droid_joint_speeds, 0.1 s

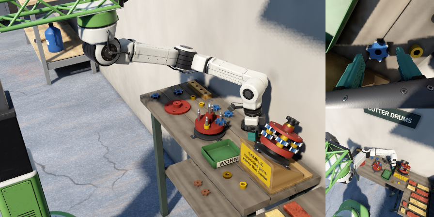R joints -10 68 89 71 -68 -79 -16, 815 -293 43, 5 -6 -100, 72 69 0, 60. Torso joints 513. Base. Camera -23 -1310 990, 34 78 -52, 90 -44 -7

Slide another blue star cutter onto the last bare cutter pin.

[0.00, 0.00, 0.00, 0.00, 0.00, 0.00, 0.00, 0.36, 0.000, 0.000, 0.000, 0.00]
